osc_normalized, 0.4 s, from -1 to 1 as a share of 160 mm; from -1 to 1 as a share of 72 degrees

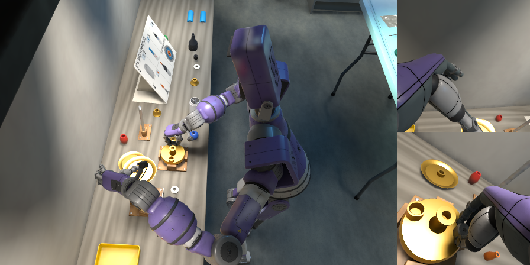R 392 -159 72, -1 0 -100, 99 -16 -1, 18, tips 13 26 124, 23 59 125, 6 60 125, -10 40 61. L 517 230 475, 7 -76 -64, -100 -9 0, 96, tips 15 12 123, 21 -106 124, 4 -106 125, -13 -107 122. Base. Camera 234 832 1522, 2 -59 -81, -100 -6 2

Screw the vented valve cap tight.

[-0.001, -0.003, -0.001, -0.003, 0.004, -0.344, 0.93, 0.009, 0.007, -0.002, 0.000, 0.000, 0.000, 0.001, -0.006, -0.001, 0.000, 0.003, -0.018, 0.000, 0.000, 0.000, 0.000, 0.000, 0.000, -1.00, 0.000, 0.000, 0.000, 0.000, 0.000, 0.000, 0.000, 0.000, 0.000, 0.000, 0.000, 0.000, 0.000, 0.000, 0.000]
